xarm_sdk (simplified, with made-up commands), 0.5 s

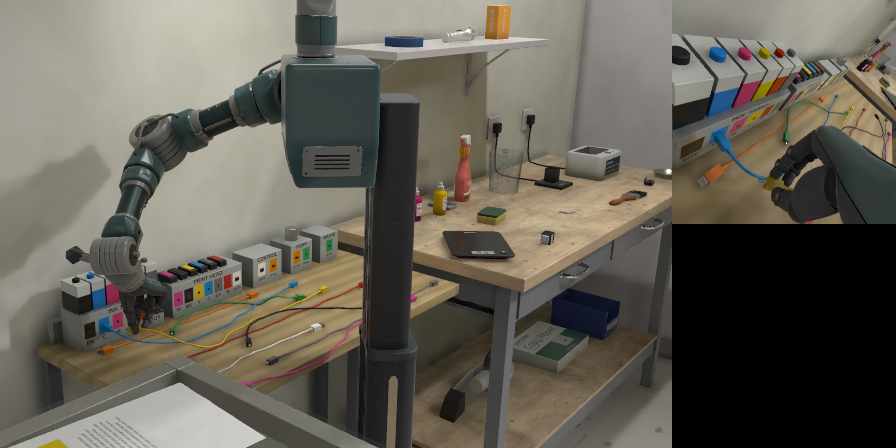R 407 -87 73, 6 -6 -100, -41 -91 3, 5, tips 13 36 124, 24 54 126, 6 56 125, -10 43 56, -22 42 51. Base. Camera 174 1429 746, -11 -95 -29, -99 11 2
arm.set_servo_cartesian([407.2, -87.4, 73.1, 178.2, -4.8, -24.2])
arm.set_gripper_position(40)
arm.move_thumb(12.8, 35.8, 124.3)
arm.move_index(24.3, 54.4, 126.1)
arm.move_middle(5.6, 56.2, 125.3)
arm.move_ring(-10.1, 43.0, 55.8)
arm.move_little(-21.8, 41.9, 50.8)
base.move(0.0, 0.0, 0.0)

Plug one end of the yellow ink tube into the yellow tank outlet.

arm.set_servo_cartesian([381.9, -135.2, 66.8, 178.1, -4.1, -52.2])
arm.set_gripper_position(0)
arm.move_thumb(17.9, 59.8, 115.3)
arm.move_index(21.3, 40.4, 121.1)
arm.move_middle(5.5, 44.3, 119.5)
arm.move_ring(-10.2, 43.3, 55.6)
arm.move_little(-21.2, 41.1, 51.6)
